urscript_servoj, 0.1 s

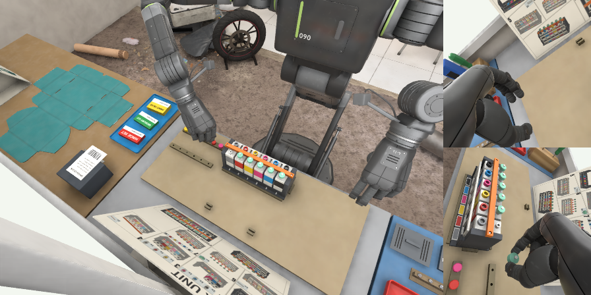R joints 104 55 -112 106 109 -42 -26, 450 -166 155, 0 -1 -100, 39 92 0, 5, tips 15 32 124, 16 59 126, 6 45 64, -10 42 58, -22 41 52. L joints 114 68 -112 130 62 -67 68, 421 256 204, 0 0 -100, -100 1 0, 40, tips 15 -19 124, 24 -74 125, 6 -74 125, -10 -41 66, -22 -39 59. Torso joints 323. Base. Camera 787 156 772, -44 -35 -83, -53 84 -8
servoj([1.8068, 0.9521, -1.9547, 1.8541, 1.9008, -0.7360, -0.4478]) # right
rq_move(242) # right
set_thumb([0.015, 0.032, 0.124]) # right
set_index([0.016, 0.059, 0.126]) # right
set_middle([0.006, 0.045, 0.064]) # right
set_ring([-0.010, 0.042, 0.058]) # right
set_little([-0.022, 0.041, 0.052]) # right
servoj([1.9839, 1.1945, -1.9547, 2.2636, 1.0765, -1.1711, 1.1814]) # left
rq_move(148) # left
set_thumb([0.015, -0.019, 0.124]) # left
set_index([0.024, -0.074, 0.125]) # left
set_middle([0.006, -0.074, 0.125]) # left
set_ring([-0.010, -0.041, 0.066]) # left
set_little([-0.022, -0.039, 0.059]) # left
set_torso([0.323])
set_base([0.000, 0.000, 0.0000])

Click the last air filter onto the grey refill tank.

servoj([1.7289, 0.8138, -1.8800, 1.7707, 2.0450, -0.8066, -0.7205]) # right
rq_move(255) # right
set_thumb([0.016, 0.040, 0.122]) # right
set_index([0.016, 0.051, 0.124]) # right
set_little([-0.021, 0.041, 0.052]) # right
servoj([1.9780, 1.1941, -1.9579, 2.2629, 1.0699, -1.1665, 1.1843]) # left
rq_move(149) # left
set_ring([-0.010, -0.041, 0.065]) # left
set_little([-0.021, -0.040, 0.060]) # left
set_torso([0.325])
